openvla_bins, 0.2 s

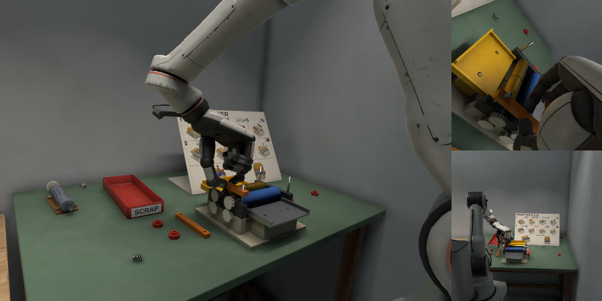R 10 91 685, 13 99 1, 80 -11 60, 1, tips 24 50 154, 27 82 157, 9 64 89, -15 61 79, -31 59 72. Base. Camera 335, 8 -98 -20

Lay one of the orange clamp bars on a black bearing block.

128 128 128 128 128 128 0 128 128 128 128 128 128 128 128 128 128 128 128 128 128 128 128 128 128
